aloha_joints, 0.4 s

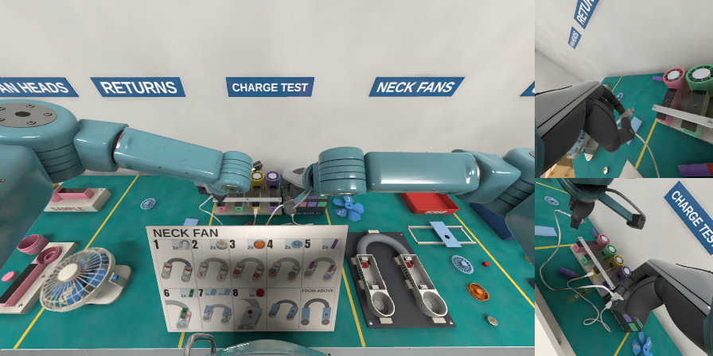R joints 87 36 -88 127 47 -81 74, 430 -66 212, 0 0 -100, 94 34 0, 11, tips 16 32 125, 21 59 125, 5 58 126. L joints 101 20 -113 108 64 -106 147, 472 165 173, 7 10 -99, -51 -85 -12, 0, tips 18 -35 105, 19 -56 107, 7 -44 63. Torso joints 342. Base. Head 0 46. Camera 137 0 600, 70 0 -72, 0 -100 0
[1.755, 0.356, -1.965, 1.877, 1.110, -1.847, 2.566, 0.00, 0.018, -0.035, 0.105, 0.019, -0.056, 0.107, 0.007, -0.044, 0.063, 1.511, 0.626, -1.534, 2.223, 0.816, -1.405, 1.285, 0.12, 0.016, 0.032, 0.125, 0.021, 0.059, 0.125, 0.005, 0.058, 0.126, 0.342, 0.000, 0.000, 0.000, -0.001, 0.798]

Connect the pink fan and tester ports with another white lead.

[1.618, 0.310, -1.940, 1.686, 1.197, -1.856, 2.750, 0.00, 0.020, -0.049, 0.098, 0.022, -0.042, 0.099, 0.007, -0.044, 0.064, 1.505, 0.626, -1.538, 2.218, 0.810, -1.399, 1.284, 0.00, 0.018, 0.053, 0.118, 0.021, 0.047, 0.120, 0.004, 0.050, 0.121, 0.345, 0.000, 0.000, 0.000, -0.001, 0.798]
